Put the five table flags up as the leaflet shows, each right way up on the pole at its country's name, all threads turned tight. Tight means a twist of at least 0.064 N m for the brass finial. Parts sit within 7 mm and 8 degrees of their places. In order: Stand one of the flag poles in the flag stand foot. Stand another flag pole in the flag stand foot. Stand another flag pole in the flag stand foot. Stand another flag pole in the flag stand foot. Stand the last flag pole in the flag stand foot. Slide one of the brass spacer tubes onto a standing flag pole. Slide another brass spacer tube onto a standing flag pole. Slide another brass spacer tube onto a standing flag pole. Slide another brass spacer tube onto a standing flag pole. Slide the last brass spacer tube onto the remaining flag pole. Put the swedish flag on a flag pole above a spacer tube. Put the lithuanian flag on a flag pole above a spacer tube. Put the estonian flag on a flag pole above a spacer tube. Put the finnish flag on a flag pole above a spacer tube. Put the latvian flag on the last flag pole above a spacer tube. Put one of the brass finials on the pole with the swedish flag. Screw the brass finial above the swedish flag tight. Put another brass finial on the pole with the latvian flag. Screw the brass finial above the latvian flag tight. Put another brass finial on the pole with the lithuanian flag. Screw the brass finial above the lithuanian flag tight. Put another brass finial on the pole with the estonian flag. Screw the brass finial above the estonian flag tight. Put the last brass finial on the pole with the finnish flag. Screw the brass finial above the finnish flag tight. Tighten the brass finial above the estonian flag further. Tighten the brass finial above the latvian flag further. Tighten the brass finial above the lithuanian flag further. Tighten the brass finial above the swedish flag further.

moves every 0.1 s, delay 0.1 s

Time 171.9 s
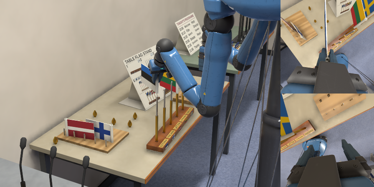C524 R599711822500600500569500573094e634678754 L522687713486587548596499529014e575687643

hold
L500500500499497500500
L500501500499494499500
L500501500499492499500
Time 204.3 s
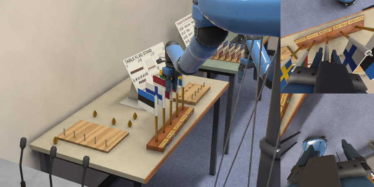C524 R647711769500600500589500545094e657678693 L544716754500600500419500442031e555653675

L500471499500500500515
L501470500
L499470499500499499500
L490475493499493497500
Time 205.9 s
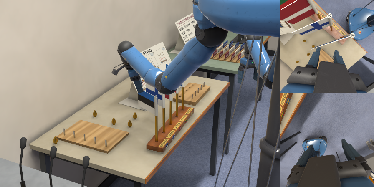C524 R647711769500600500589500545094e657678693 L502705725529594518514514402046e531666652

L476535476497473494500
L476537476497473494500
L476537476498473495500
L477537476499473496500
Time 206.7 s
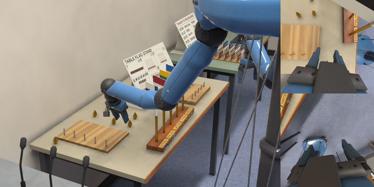C524 R647711769500600500589500545094e657678693 L480737703521590537584502446046e530675633

L486521485501483500500
L492511492501491500500
L498503497500497500500
hold
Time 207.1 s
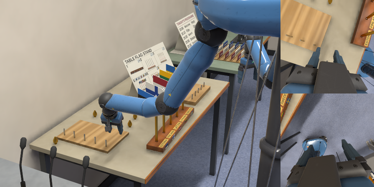C524 R647711769500600500589500545094e657678693 L473747697512590543596501471046e531677628

hold
hold
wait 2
L500499501
hold
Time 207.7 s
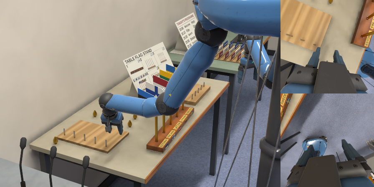C524 R647711769500600500589500545094e657678693 L473747697512590542596501471046e531677628

hold
hold
B501501498
B505503492
B512505483
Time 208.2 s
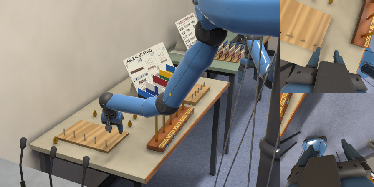C524 R648711769500600500589500545094e657678693 L473747698512590542596501471046e531677628

B518508474
B523510467
B528512462
B531513458
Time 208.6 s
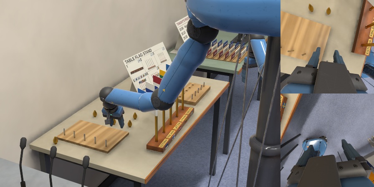C524 R654711772500600500593500537094e657678696 L474747716516590541593501462046e526677640

B532513455
B531513454
B530513456
B528512459
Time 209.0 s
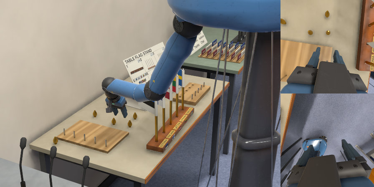C524 R665711777500600500597500524094e657678700 L478747746521590538587501450046e520677663

B526510464
B521509470
B516507477
B510505485
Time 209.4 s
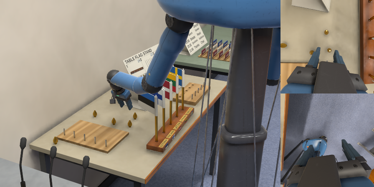C524 R673711779500600500599500514094e657678704 L485747768525590536581501441046e517677683

hold
hold
hold
hold
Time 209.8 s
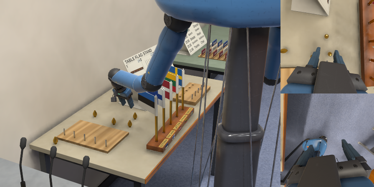C524 R675711779500600500599500512094e658678705 L486747771526590536580501440046e517677687

hold
hold
L501509498499499500500
L503517493499498500500
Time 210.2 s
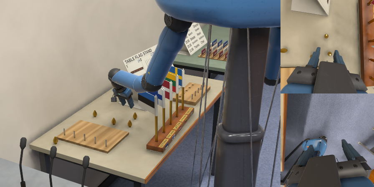C524 R675711779500600500599500512094e658678705 L486747771526590536580501440046e517677687

L505523489499497500500
L505526488499496500500
L504523489499497500500
L503518492500498500500
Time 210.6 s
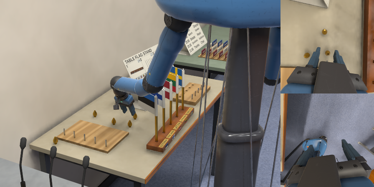C524 R675711779500600500599500512094e658678705 L488758767524590535583500444046e518678685

L502510497
L501503499500499500500
L500499500
hold
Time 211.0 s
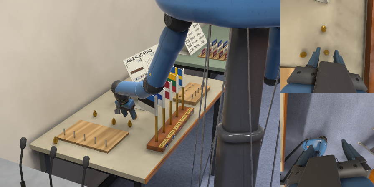C524 R675711779500600500599500512094e658678705 L489762766524590536584500445046e519679684

hold
hold
L500510499
L501519499
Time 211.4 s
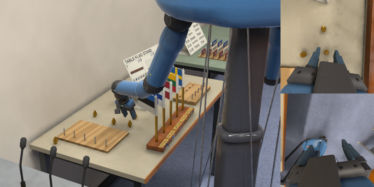C524 R675711779500600500599500512094e658678705 L489762766524590536584500445046e518679684

L500521499
L500520499500500501500
L500517499
L500512500
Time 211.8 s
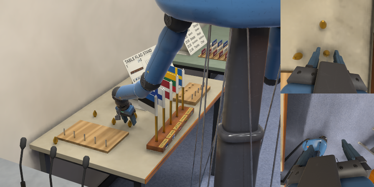C524 R675711779500600500599500512094e658678705 L489771765523591535584500445046e516676688

hold
L500501500
hold
L500500499500500500460
L500500499500500500460
L500500500500500500460
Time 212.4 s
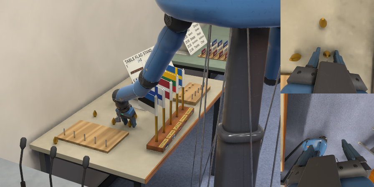C524 R675711779500600500599500512094e658678705 L489774765523591536584500445046e514674691

hold
L500499500500500500466
hold
hold
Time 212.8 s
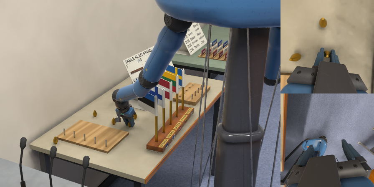C524 R675711779500600500599500512094e658678705 L489774765523591536584500445023e514674691

hold
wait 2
L500489500
L500477500
L501468502
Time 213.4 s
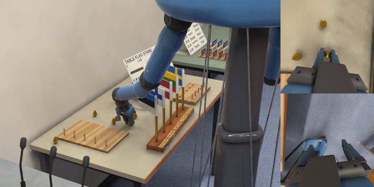C524 R674711779500600500599500512094e658678705 L489770765523591535584500445023e515675689

L502461507500498499500
L505458516499495499500
L507458524498493499500
L509459530498491499500
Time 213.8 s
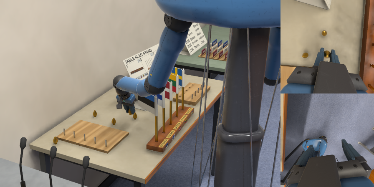C524 R675711779500600500599500512094e658678705 L490753770521591536587499450023e520679684

L510461532498489499500
L513462532499487499500
L515461531499486499500
L519462528499484500500
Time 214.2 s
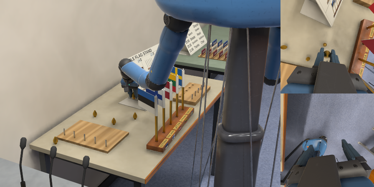C524 R675711779500600500599500512094e658678705 L495736784516592537594497466023e522677690

L522462525499483500500
L525464522499482500500
L526466520499482501500
L529467517499482501500
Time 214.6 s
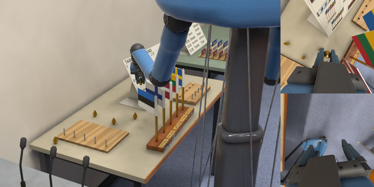C524 R675711779500600500599500512094e658678705 L505720795506592538600497492023e526675696

L533468513500482501500
L537470509500483501500
L540471507500483500500
L542474505500483501500
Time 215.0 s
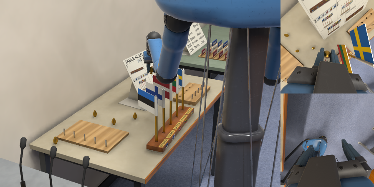C524 R675711779500600500599500512094e658678705 L520706800494592538598499519023e534673701

L545478504500484501500
L547485504500485500500
L549491503501486500500
L550496502501486501500
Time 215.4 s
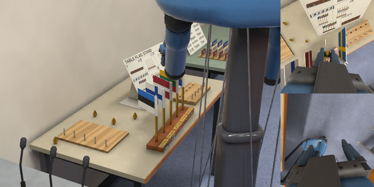C524 R675711779500600500599500512094e658678705 L541698802484592535591500542023e544670706

L548499501501487501500
L540501500501491500500
L530502499501494499500
L516502499
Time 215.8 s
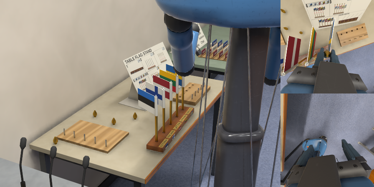C524 R675711779500600500599500512094e658678705 L560698803477592533582500557023e554667709

L504500499500499500500
hold
L499500500
hold
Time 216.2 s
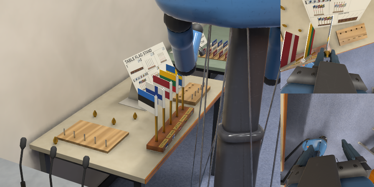C524 R675711779500600500599500512094e658678705 L562698802477592533581500558023e556666709

L501501501
L501503501
L500506500
L499508499
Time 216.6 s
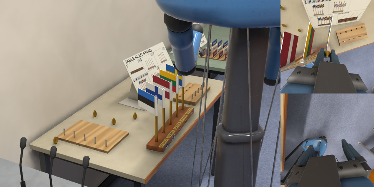C524 R675711779500600500599500512094e658678705 L563699803477591533581500558023e556666709

L500509499
L500508500
L500505500
hold
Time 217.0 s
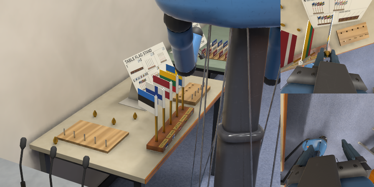C524 R675711779500600500599500512094e658678705 L563703803477592533581500558023e556667708

hold
L501501500500513499500
L501501501499526499500
L501501501500531499500
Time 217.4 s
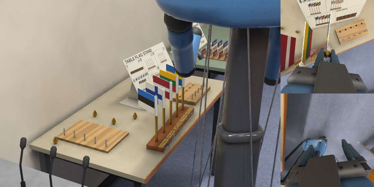C524 R675711779500600500599500512094e658678705 L563703803481592536588500547023e555668707

L501500500500532499500
L502500499500532499500
L502501500500532499500
L502501500500532500500
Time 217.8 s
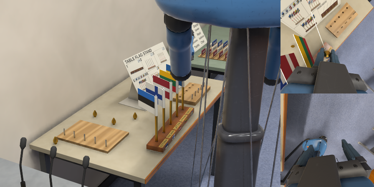C524 R675711779500600500599500512094e658678705 L563703803499592540600498507023e551671704

L501500499500531500500
L501500499500531499500
L501501499500531499500
L501500499500531500500
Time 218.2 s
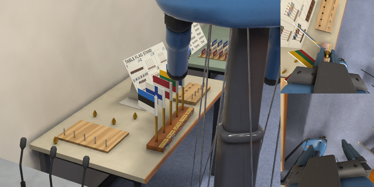C524 R675711779500600500599500512094e658678705 L564703803521591535589497455023e546671705

L501500499500531500500
L501500499500531500500
L500500499501529499500
L500500499501518500500
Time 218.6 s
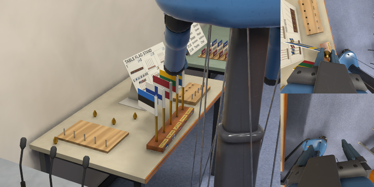C524 R675711779500600500599500512094e658678705 L565703803536591522559497419023e543667710

L500500499500506500500
hold
hold
L500500500500500500523
hold
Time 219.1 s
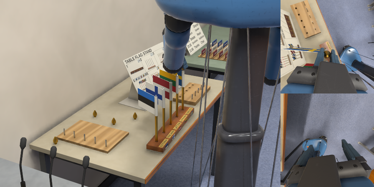C524 R675711779500600500599500512094e658678705 L565703802538590519550497413023e542665713

hold
hold
hold
hold
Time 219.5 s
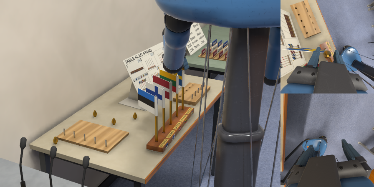C524 R675711779500600500599500512094e658678705 L565703802538590519550497413046e542665713

L500500500498490503500
L499501500495472506500
L498501500493459508500
L498501500492456508500
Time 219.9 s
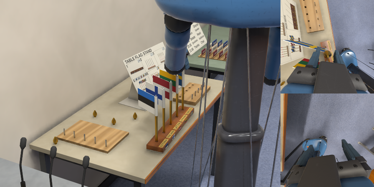C524 R674711779500600500599500512094e658678705 L564703803527593523572497431046e544666712

L498500499490455506500
L498500499489455504500
L498501499489455503500
L499501499489455501500
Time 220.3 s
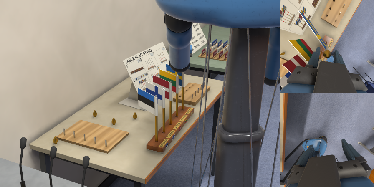C524 R675711779500600500599500512094e658678705 L564704802504598518600498492046e550664713

L500501498489455499500
L500501498489456497500
L500500498492455496500
L500500499495455497500
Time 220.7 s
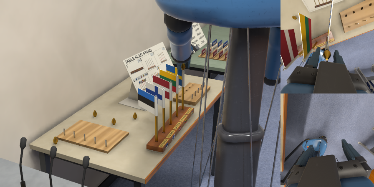C524 R675711779500600500599500512094e658678705 L563704802499600502582500557046e552655721

L500500499497455498500
L500499499498455499500
L500499500499455500500
L500500500500455501500
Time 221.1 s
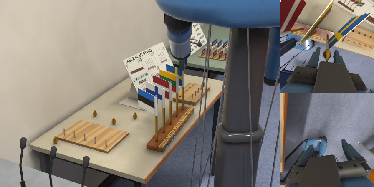C524 R675711779500600500599500512094e658678705 L564704801502600497527502596046e551652724

L500500500500455501500
L500500500499455501500
L500499500499455501500
L500499500499455501500
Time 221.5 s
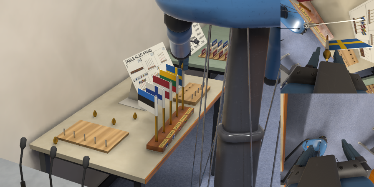C524 R675711779500600500599500512094e658678705 L564704801502600497460503592046e551652724

L500500499500465501460
L500500500500484501460
L500500500500496500460
L500499500
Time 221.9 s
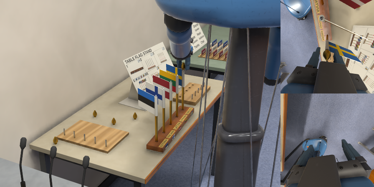C524 R675711779500600500599500512094e658678705 L564704802501600498427503568046e551652724

L500500499500500500460
L500500499500500500470
hold
hold
L500500500500513500500
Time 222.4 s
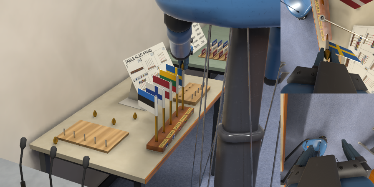C524 R675711779500600500599500512094e658678705 L564704801502600498427503568023e551653724

L500500500500535499500
L500500500501550499500
L500500500501554499500
L500500500501555499500
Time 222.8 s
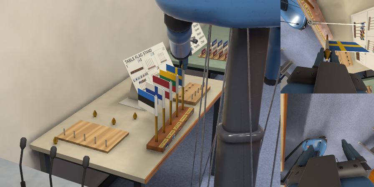C524 R675711779500600500599500512094e658678705 L564704801502600498464503593023e551652724

L499500500501556499500
L499500500501555499500
L499500500501555499500
L500500500501555499500
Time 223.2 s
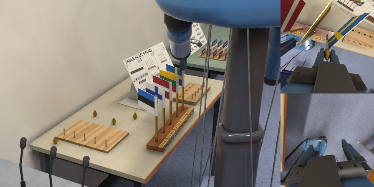C524 R675711779500600500599500512094e658678705 L564704801502600498546501589023e551652724

L500500500501555499500
L500500500501555499500
L500500500501555499500
L500500500501555499500
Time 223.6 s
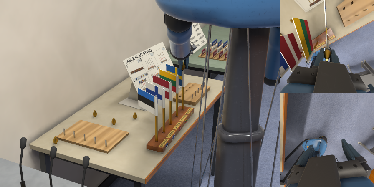C524 R675711779500600500599500512094e658678705 L564704802502600498597499525023e551652724

L500500499501556499500
L500500499501555499500
L500500500501555499500
L499500500501555499500
